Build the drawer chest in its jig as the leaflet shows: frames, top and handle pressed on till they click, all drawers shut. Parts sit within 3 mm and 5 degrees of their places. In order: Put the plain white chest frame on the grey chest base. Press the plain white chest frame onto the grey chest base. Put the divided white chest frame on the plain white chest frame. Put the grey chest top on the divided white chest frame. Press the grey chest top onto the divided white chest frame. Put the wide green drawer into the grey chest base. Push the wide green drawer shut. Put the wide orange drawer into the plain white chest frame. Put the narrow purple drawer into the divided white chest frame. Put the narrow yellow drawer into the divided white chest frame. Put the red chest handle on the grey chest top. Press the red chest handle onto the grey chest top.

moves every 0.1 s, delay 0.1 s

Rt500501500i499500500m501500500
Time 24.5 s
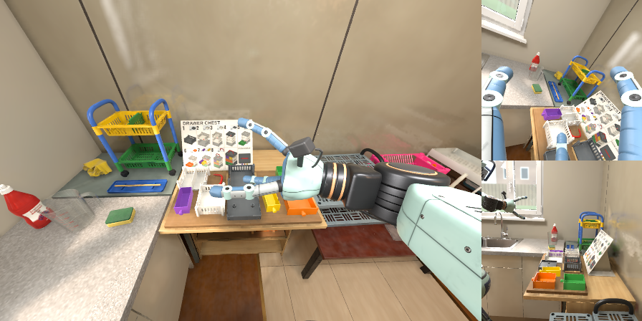C538 R502550312409511539540506592142t500418647i571541647m429541647e537519207

R497506503498500499500t500512500i490494500m510494500
R493516509494500498500
R490526515490501496500t500510499i491495499m509495499
R487535520488501494500t500507499i491495499m509495499
R484540523486501494500t500506500i490495500m510495500
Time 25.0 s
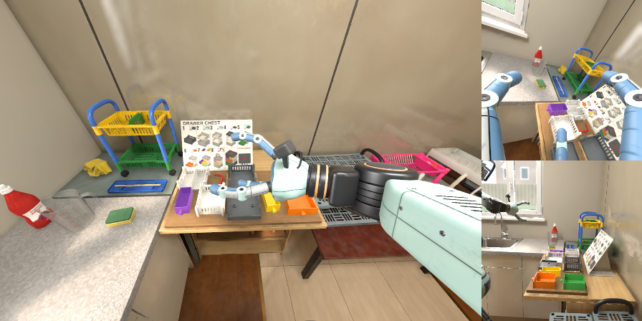C538 R497561318410521537541515590118t500433646i558533647m442533647e545515214

R483542524485501493500t500505500i490494500m510494500
R482543524485501493500t500506500i489494500m511494500
R482544524484501493500t500507500i490494500m510494500
R483542524484502493500t500508500i490494500m510494500
R483543525485502493500t500509500i490494500m510494500
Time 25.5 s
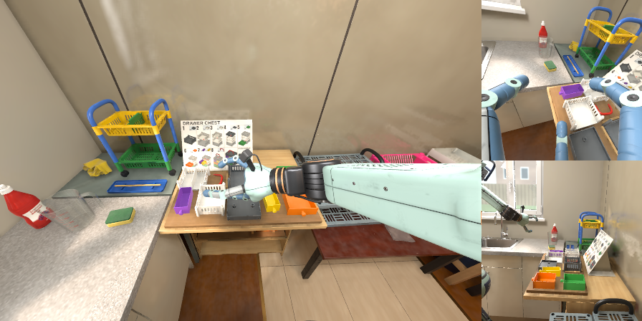C538 R488585330414542529545535582087t500443647i542524647m458524647e551510241

R483544525485501493500t500509500i490494500m510494500
R482544525485501493500t500509500i490494500m510494500
R483542524485501493500t500511500i490494500m510494500
R483543524484502493500t500512500i489494500m511494500
R483542524485502494500t500512500i489494500m511494500
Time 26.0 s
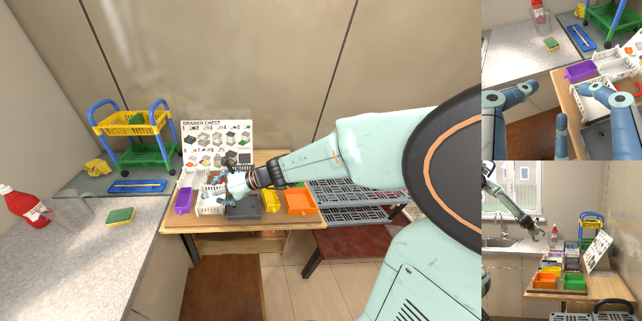C538 R477612344422561513553553567049t500461647i525515647m475515647e545514271

R482543524486501494500t500512500i490494500m510494500
R483540523486501494500t500512500i495497500m505497500
R486535520488501494500t500512500i496498500m504498500
R490527515491501496500t500501500i497498499m503498499
R492519510493501497500t500510496i484491492m516491492
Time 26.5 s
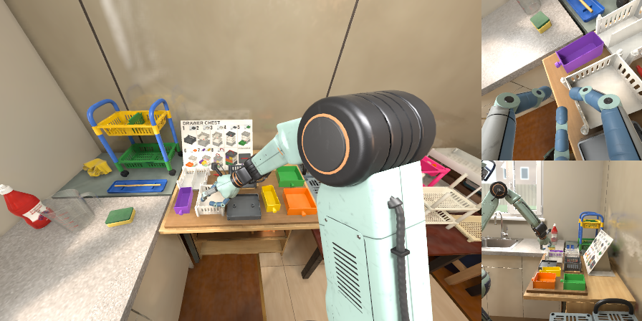C538 R470631354428570499559561553025t500475646i516509646m484509646e536525295

R495511506t500505500i499499500m501499500
R498504503499500499500t500514495i487492492m513492492
Rt500500502i507504504m493504504
Ri507504503m493504503
R500500500
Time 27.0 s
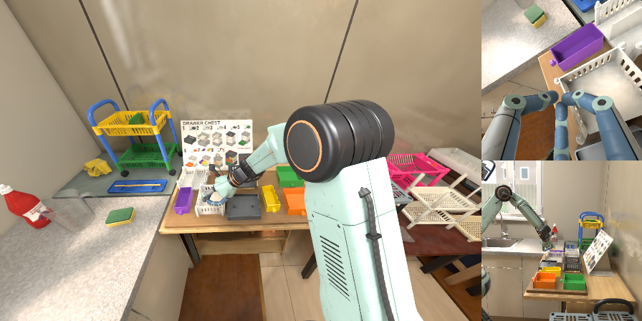C538 R469633355429571498560561552018t500482646i514508646m486508646e534528298

R501506498
R502516496
R501524497
R500527500
R500526500
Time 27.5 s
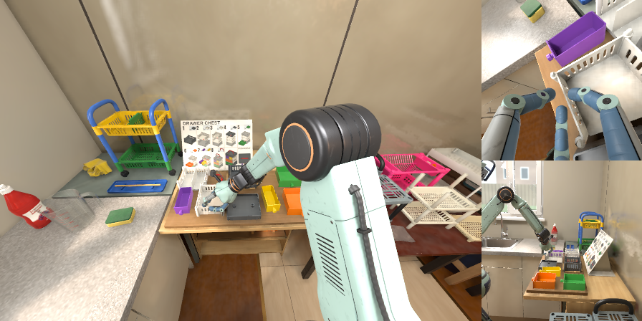C538 R469642354429571498560561552022t500481647i516509646m484509646e533531302

R500522500
R500513500
hold
R500501500
hold
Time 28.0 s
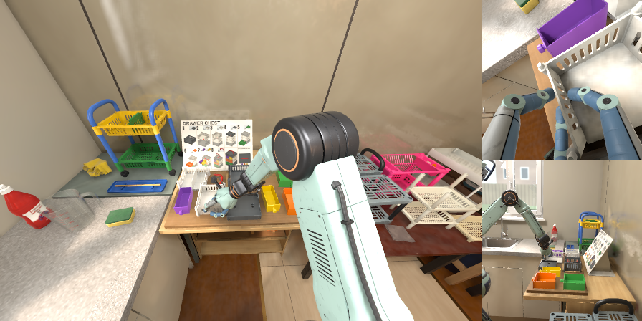C538 R469649354429571498560561552022t500481647i516509646m484509646e531535306

Rt500502500
Rt500505500i496498500m504498500
Rt500505500
Rt500505500i496498500m504498500
Rt500505500i496498500m504498500
Rt500505500i496498500m504498500
Rt500506500i496498500m504498500
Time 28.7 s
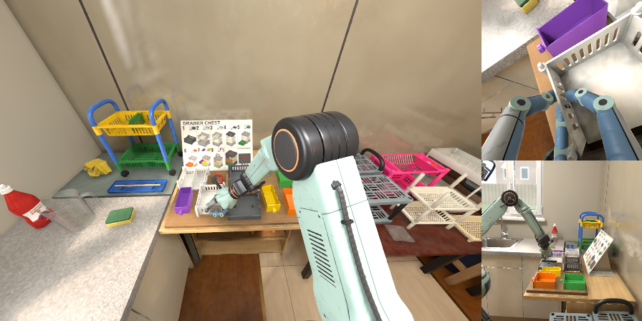C538 R469648354429571498560561552008t500490647i511506647m489506647e531535306

Rt500504500i496497500m504497500
Rt500500499i500500499m504497500
Ri500500499m505497500
Rt500504498i496498498m502499499
Rt500519490i477487486m520489485
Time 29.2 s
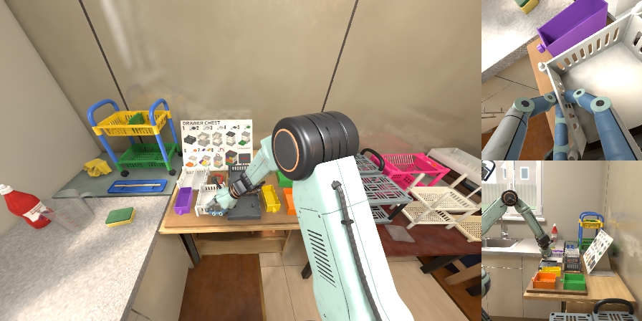C538 R469648354429571498560561552004t500491647i511506647m493503647e531535306

Rt500531478i464479467m533481466
Rt500536470i459476453m539478453
Ri459476454m538478455
R501493500
R501483500i460476455
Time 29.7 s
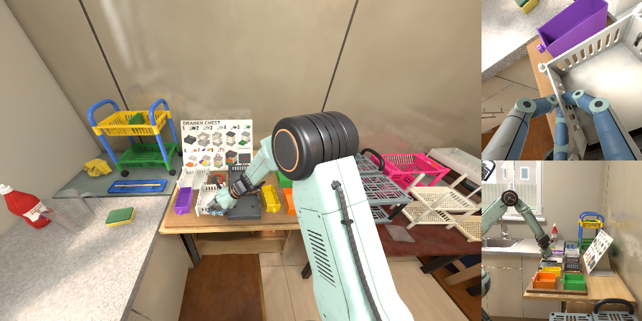C538 R469648354430571498560561552000t500495645i508506646m495503645e532534305

R500478499
R500479499
R500486500
hold
hold
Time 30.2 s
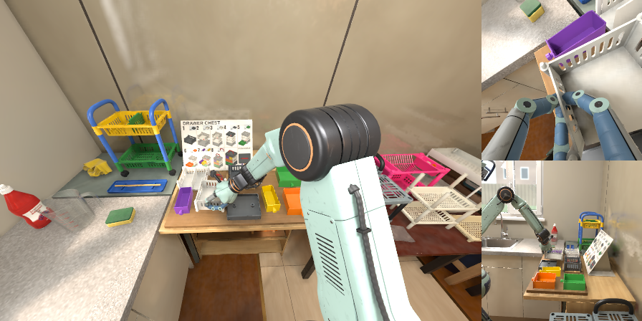C538 R469639354430571498560561552000t500495645i507506646m495503645e533530301

hold
R500498500500501500500
R503494501501506499500
R506489503502512498500
R509483505503518498500
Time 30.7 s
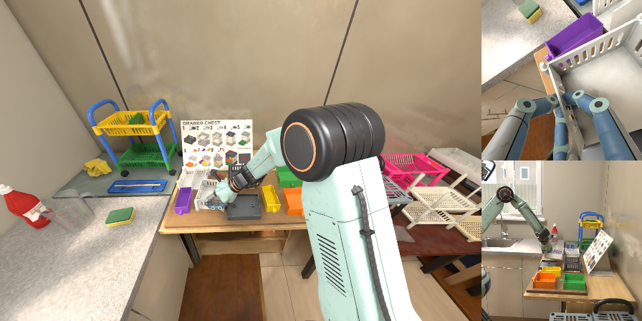C538 R471637355431572505565560547000t500495645i507506646m495503645e534527297

R512479507504524497500
R513478509504526497500
R513478513503527497500i461475455
R512482520502527498500
R511486527502527499500
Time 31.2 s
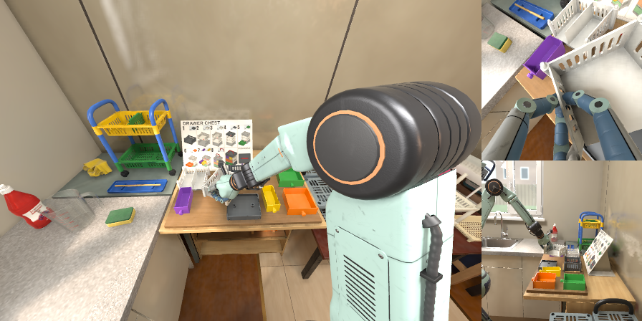C538 R477626362443574537582554517000t500495645i507506646m495503645e538518282

R510490535502528499500
R509494542502529499500
R508497547501528499500
R507498549501527500500
R506497550501528502500
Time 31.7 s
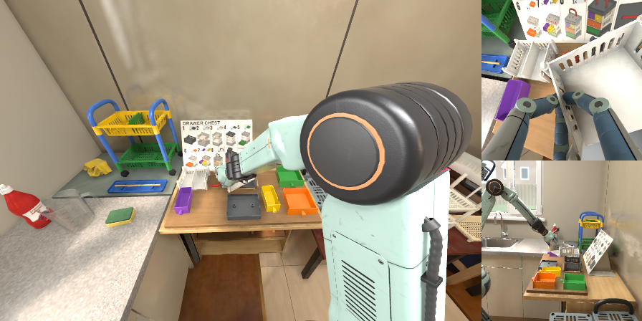C538 R483623383471573561581553475000t500495645i507506646m494503645e532522288

R506497549501527502500
R506498544501524502500
R504501537501521503500
R502506525501514502500
R501510513501507501500
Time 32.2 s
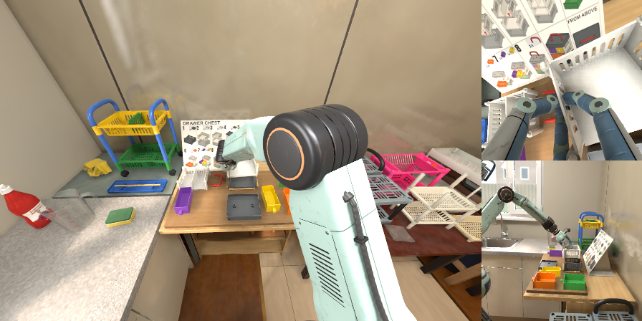C538 R487625406498573568559556442000t500495645i507506646m494503645e525532299

R500507506
hold
hold
hold
R500504500501499498500
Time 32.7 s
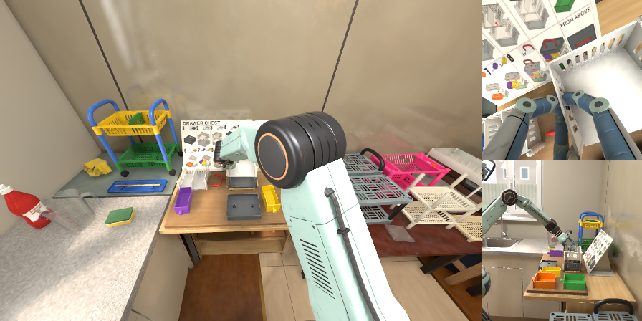C538 R487626408499572569557557441000t500495645i507506646m494503645e524533301

R500508500500498497500m539479455
R500510500
R500510500500500499500i461474455
R500511500
R500509500
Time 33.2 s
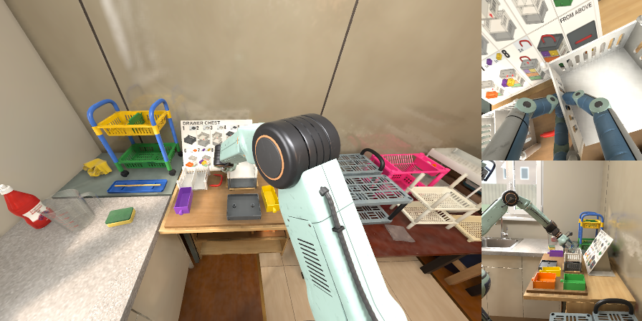C538 R487631408500572569560555442000t500495645i507506646m495503645e523535303

R501505500
hold
R500502500
hold
Rt500527480i468479469m532483469
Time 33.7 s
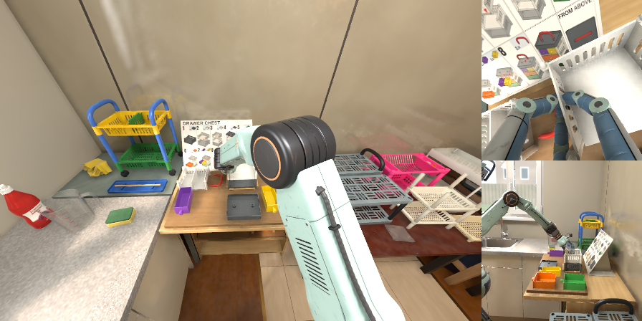C538 R487632408500572569560556443000t500495645i508506646m495502645e522536304

R500501500t500510495i487492492m513493492
R500500500t500499500i501500500m499500500
Rt500497500i502501500m497501500
R501498500t500496499i503502499m496502499
R501488500t500491500i508504499m492505500
R500476501t500491501i509504500m492506501
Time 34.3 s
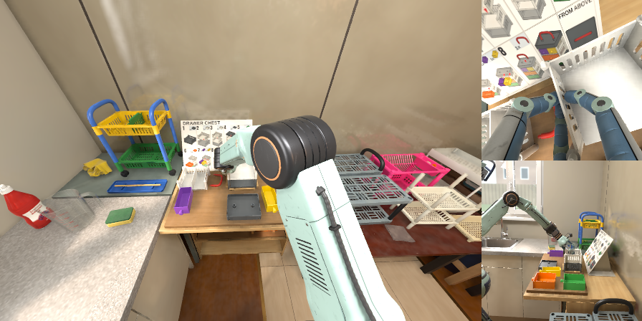C538 R488631408500572569560555442007t500490646i511508646m491504645e523535302

R500466503t500493501i505502501
R503466506499500499500i501500501
R516487506497500493500
R529511504495500486500t500499500i499499500
R533522503494500484500
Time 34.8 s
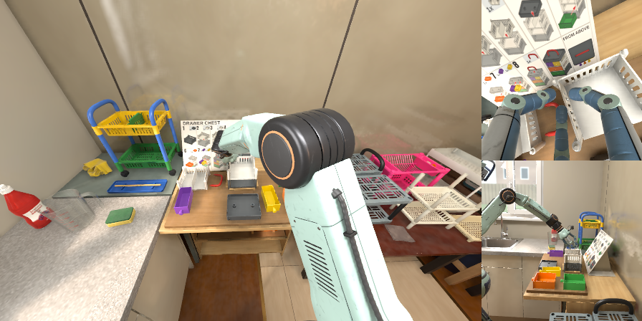C538 R494621410508575566566546440022t500481647i517510647m483510647e525533301

R531523502495501486500
R521524501497501490500
R511527500498500494500
R504524500499500498500
R501519500
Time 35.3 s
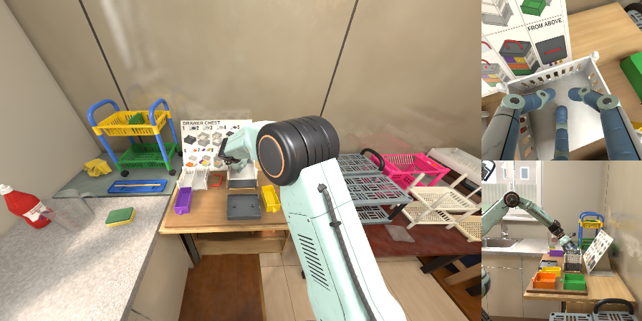C538 R505633411520576562572532438022t500481647i517510647m484509646e524538307

R501519501
R501521503m492504503
R502519505m487507506
Rm481511509
Rm477513511
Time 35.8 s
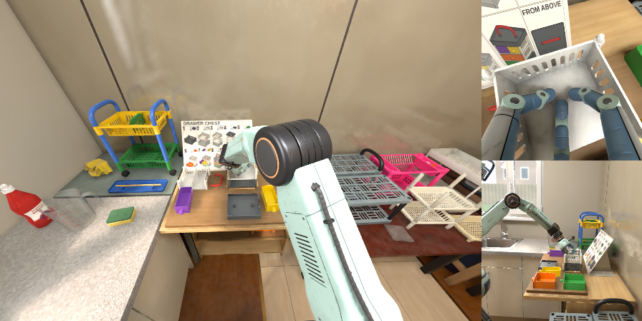C538 R504637410519577561572532438011t500481647i517510647m499501638e524539309

Rm473516512
Rm470518513
R503516508m467519513
R503518508m464521512
Rm462522511
Rm459524511
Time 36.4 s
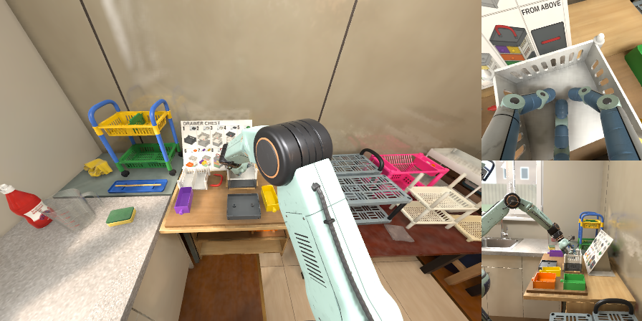C538 R504637410518577561571532438012t500481646i517510647m497501641e524539309

Rm456526511
R502519508m454527510
R502517508m452529509
R503508508m450529508
R502495508
